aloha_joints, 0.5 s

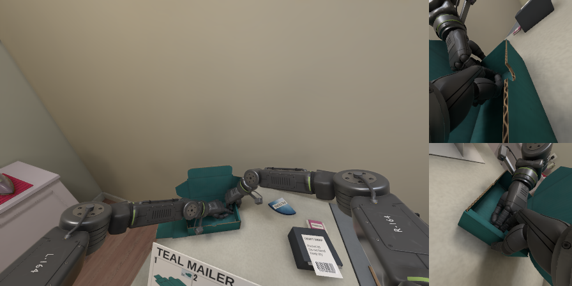R joints 79 38 -109 82 113 -42 -59, 512 -132 836, 0 -12 -99, 4 99 -12, 8, tips 12 24 105, 14 50 104, 5 38 50, -8 36 48, -18 35 44. L joints 67 19 -109 77 107 -8 -39, 497 -77 800, 9 -28 -96, -28 91 -29, 0, tips 28 -66 79, 23 -91 103, 5 -34 54, -8 -32 49, -19 -32 46. Torso joints 759. Base. Camera 141 -7 1449, 83 -8 -55, -10 -100 0
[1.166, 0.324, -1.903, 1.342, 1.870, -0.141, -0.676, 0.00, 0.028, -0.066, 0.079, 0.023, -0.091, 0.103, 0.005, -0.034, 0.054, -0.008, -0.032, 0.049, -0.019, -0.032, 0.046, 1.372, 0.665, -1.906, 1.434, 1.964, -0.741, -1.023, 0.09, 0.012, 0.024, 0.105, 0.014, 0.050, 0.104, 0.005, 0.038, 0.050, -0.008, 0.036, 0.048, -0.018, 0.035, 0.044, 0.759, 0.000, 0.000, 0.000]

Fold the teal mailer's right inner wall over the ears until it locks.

[1.311, 0.275, -2.147, 1.392, 1.876, 0.045, -0.475, 0.00, 0.028, -0.065, 0.080, 0.026, -0.099, 0.097, 0.005, -0.034, 0.054, -0.008, -0.032, 0.049, -0.018, -0.032, 0.047, 1.293, 0.723, -1.800, 1.410, 2.080, -0.774, -1.210, 0.00, 0.014, 0.035, 0.102, 0.014, 0.049, 0.104, 0.005, 0.037, 0.054, -0.008, 0.036, 0.047, -0.018, 0.035, 0.044, 0.759, 0.000, 0.000, 0.000]
